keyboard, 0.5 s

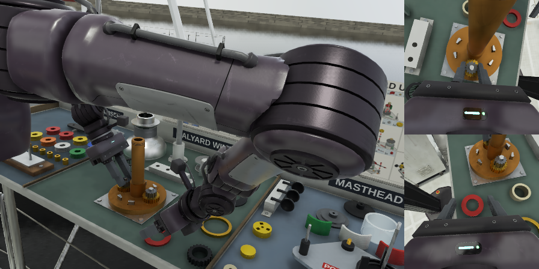R -61 462 596, -56 71 42, 60 0 80, 75. L -178 454 772, 52 83 -21, -38 0 -92, 28. Base. Camera 501, 3 37 93, 100 -8 0

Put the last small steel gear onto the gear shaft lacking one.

L> z15
